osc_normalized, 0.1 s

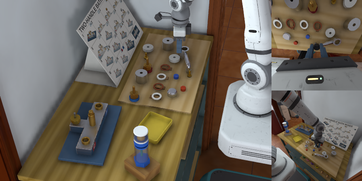R 393 -187 130, 0 -1 -100, 19 -98 1, 21. Camera 106 1329 1230, 23 -72 -65, -96 -28 -3

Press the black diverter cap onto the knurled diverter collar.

[0.091, 0.138, 0.015, 0.000, 0.000, 0.000, 0.81]
